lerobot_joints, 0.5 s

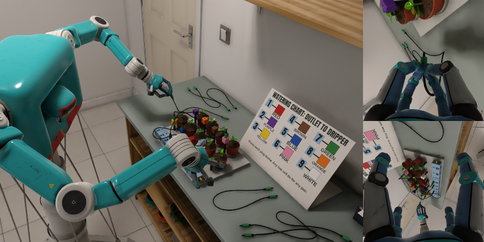R joints 54 31 -25 73 74 -78 -137, 604 -141 256, 25 60 -76, -96 24 -12, 126, tips 0 -73 123, 72 0 123, 0 72 123, -72 0 123. L joints 14 82 -43 124 18 -54 112, 437 444 153, 69 15 -71, -49 -62 -61, 1, tips 0 5 119, 5 0 119, 0 -9 121, -9 0 121. Torso joints 566. Base. Camera 603 -938 1003, -6 81 -59, 100 8 0
{"right_j1.pos": 53.7, "right_j2.pos": 30.6, "right_j3.pos": -25.4, "right_j4.pos": 73.2, "right_j5.pos": 73.6, "right_j6.pos": -77.9, "right_j7.pos": -137.4, "right_grip.pos": 100, "right_thumb_x.pos": 0.0, "right_thumb_y.pos": -72.6, "right_thumb_z.pos": 123.2, "right_index_x.pos": 72.5, "right_index_y.pos": 0.0, "right_index_z.pos": 123.2, "right_middle_x.pos": 0.0, "right_middle_y.pos": 72.4, "right_middle_z.pos": 123.3, "right_ring_x.pos": -72.4, "right_ring_y.pos": 0.0, "right_ring_z.pos": 123.3, "left_j1.pos": 14.1, "left_j2.pos": 81.8, "left_j3.pos": -42.7, "left_j4.pos": 123.8, "left_j5.pos": 18.4, "left_j6.pos": -54.1, "left_j7.pos": 111.8, "left_grip.pos": 1, "left_thumb_x.pos": 0.0, "left_thumb_y.pos": 5.5, "left_thumb_z.pos": 119.2, "left_index_x.pos": 5.1, "left_index_y.pos": 0.0, "left_index_z.pos": 118.6, "left_middle_x.pos": 0.0, "left_middle_y.pos": -8.8, "left_middle_z.pos": 121.3, "left_ring_x.pos": -9.4, "left_ring_y.pos": 0.0, "left_ring_z.pos": 121.2, "t1.pos": 566.5, "forward.pos": 0.0, "left.pos": 0.0, "turn_left.pos": 0.0}

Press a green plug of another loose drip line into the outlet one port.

{"right_j1.pos": 53.1, "right_j2.pos": 30.4, "right_j3.pos": -25.6, "right_j4.pos": 72.9, "right_j5.pos": 73.3, "right_j6.pos": -77.3, "right_j7.pos": -137.8, "right_grip.pos": 100, "right_thumb_x.pos": 0.0, "right_thumb_y.pos": -72.5, "right_thumb_z.pos": 123.2, "right_index_x.pos": 72.3, "right_index_y.pos": 0.0, "right_index_z.pos": 123.3, "right_middle_x.pos": 0.0, "right_middle_y.pos": 72.3, "right_middle_z.pos": 123.3, "right_ring_x.pos": -72.3, "right_ring_y.pos": 0.0, "right_ring_z.pos": 123.3, "left_j1.pos": 25.6, "left_j2.pos": 70.2, "left_j3.pos": -59.7, "left_j4.pos": 134.4, "left_j5.pos": 6.7, "left_j6.pos": -82.2, "left_j7.pos": 76.4, "left_grip.pos": 0, "left_thumb_x.pos": 0.0, "left_thumb_y.pos": -6.5, "left_thumb_z.pos": 110.7, "left_index_x.pos": -15.4, "left_index_y.pos": 0.0, "left_index_z.pos": 103.3, "left_middle_x.pos": 0.0, "left_middle_y.pos": 16.6, "left_middle_z.pos": 101.5, "left_ring_x.pos": 16.0, "left_ring_y.pos": 0.0, "left_ring_z.pos": 101.8, "t1.pos": 566.3, "forward.pos": -0.1, "left.pos": 0.0, "turn_left.pos": 0.0}
